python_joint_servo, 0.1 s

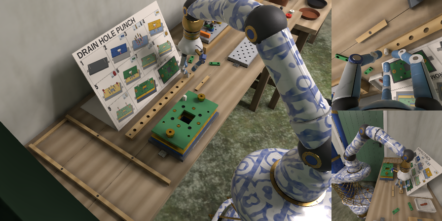R joints 14 43 -14 74 10 64 -59, 578 -213 50, 0 -1 -100, 86 50 0, 27, tips 0 -21 146, 19 11 146, -19 11 146. Torso joints 439. Base. Camera 166 562 768, 37 -56 -75, -82 -57 2
arm.servo_j([0.239, 0.748, -0.248, 1.288, 0.179, 1.125, -1.026])
arm.gripper.move(0.027)
arm.move_thumb(0.000, -0.021, 0.146)
arm.move_index(0.019, 0.011, 0.146)
arm.move_middle(-0.019, 0.011, 0.146)
torso.move(0.439)
base.move(0.000, 0.000, 0.000)

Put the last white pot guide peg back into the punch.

arm.servo_j([0.240, 0.755, -0.246, 1.293, 0.180, 1.114, -1.027])
arm.move_index(0.018, 0.010, 0.146)
arm.move_middle(-0.018, 0.010, 0.146)
